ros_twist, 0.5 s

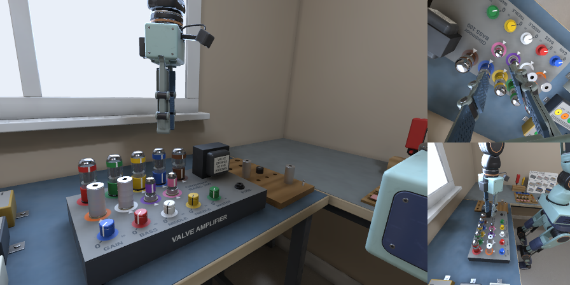R 486 174 221, 0 1 -100, -78 62 1, 39. Base. Camera 51 382 297, 76 -60 -24, -61 -79 5

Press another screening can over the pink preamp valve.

twist: {linear: {x: 0.026, y: -0.273, z: -0.044}, angular: {x: 0.00, y: 0.00, z: 0.00}}
gripper: {position: 0.039}
cmd_vel: {linear: {x: 0.000, y: 0.000}, angular: {z: 0.000}}
